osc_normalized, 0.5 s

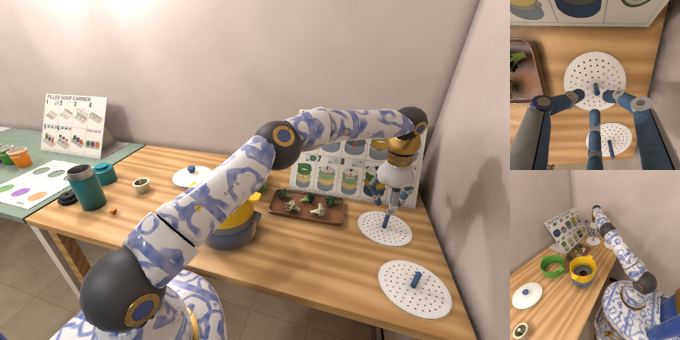R 552 -428 86, 7 -6 -100, -50 -87 2, 30, tips 0 -26 147, 19 11 146, -19 11 146. Base. Camera -88 -261 540, 81 29 -51, 32 -95 -3

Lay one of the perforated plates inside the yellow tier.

[0.022, -0.044, -0.239, -0.030, -0.042, -0.002, 0.75, 0.000, 0.021, -0.003, -0.014, -0.004, 0.001, 0.016, -0.012, 0.001, 0.000, 0.000, 0.000]
